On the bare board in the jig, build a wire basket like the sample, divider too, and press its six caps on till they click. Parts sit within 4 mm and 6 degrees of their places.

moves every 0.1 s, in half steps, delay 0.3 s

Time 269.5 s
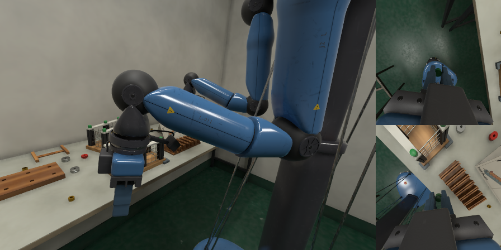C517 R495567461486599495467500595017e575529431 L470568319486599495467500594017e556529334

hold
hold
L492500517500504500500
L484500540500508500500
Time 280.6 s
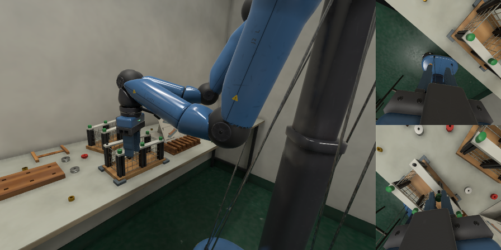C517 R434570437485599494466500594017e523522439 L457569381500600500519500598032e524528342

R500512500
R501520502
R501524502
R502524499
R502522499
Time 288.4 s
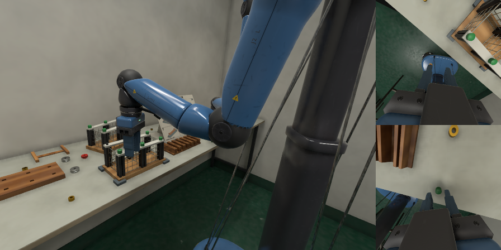C517 R548602517500600500518500598032e561530439 L457569381500600500519500598032e524528342

R500510500500500500468
R500504500
R500502500
R500502500
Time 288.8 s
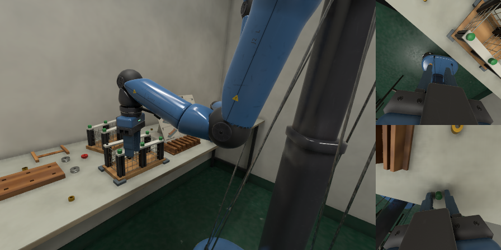C517 R548608517500600500518500598032e561530440 L457569381500600500519500598032e524528342

hold
hold
hold
hold
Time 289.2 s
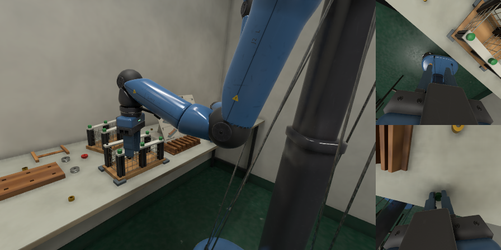C517 R548609517500600500518500598017e561530440 L457569381500600500519500598032e524528342

R500486500
R500468500
R495446495
R486432487
R466430474
R446432461
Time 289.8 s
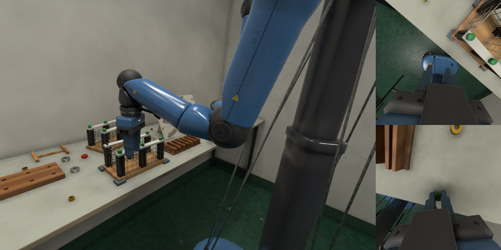C517 R548607517500600500518500598017e561530439 L457569381500600500519500598032e524528342

R435436449
R429440444
R427440443
R427440445
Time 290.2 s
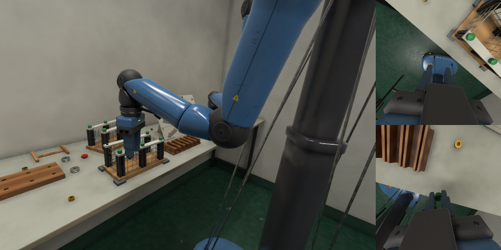C517 R541591511501600500518499598017e562530434 L457569381500600499519501598032e524528342

R427444443
R424450442
R420462441
R417474437
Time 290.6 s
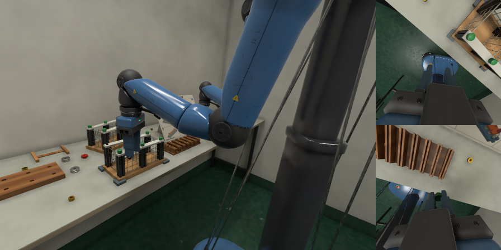C517 R525577499501600501518499598017e565530431 L457569381500600499519501598032e524528342

R412488434499500502500
R410496433
R412500433
R412500433
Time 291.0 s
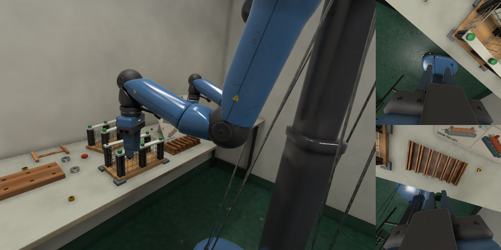C517 R508569486501600501518499598017e565530434 L457569381500600499519501598032e524528342

R410500433
R410500433
R410500433
R410500433
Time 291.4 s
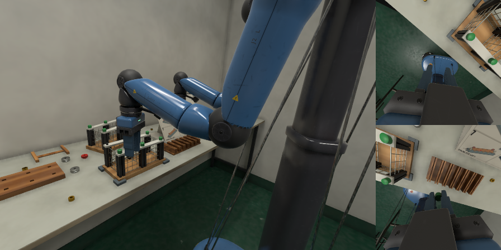C517 R489568471500600501518499598017e559530439 L457569381500600499519501598032e524528342

R412500433
R412500433
R410500433
R410500433
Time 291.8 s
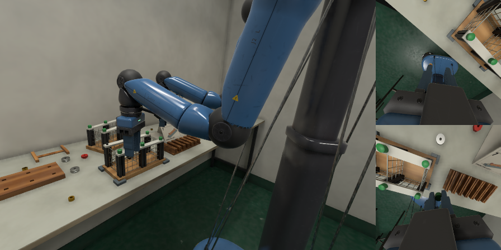C517 R469568457500600501518499598017e545529441 L457569381500600499519501598032e524528342

R412500433
R412498433
R412498433
R414500434
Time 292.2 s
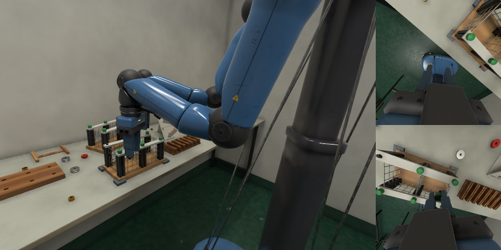C517 R450568442500600500518499598017e528524439 L457569381500600499519501598032e524528342

R424500442
R435502451
R450504462
R466504474
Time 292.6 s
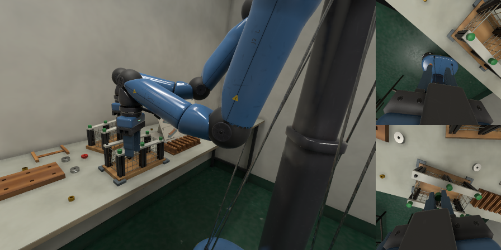C517 R433568429501600500518499598017e510514434 L457569381500600499519501598032e524528342

R481506484
R492508494
R498506499
R498502501
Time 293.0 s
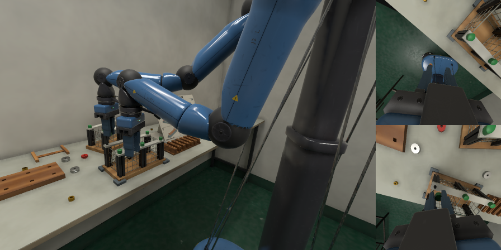C517 R420569420500600500518500598017e499505430 L457569381500600500519500598032e524528342

hold
R500500500
hold
hold
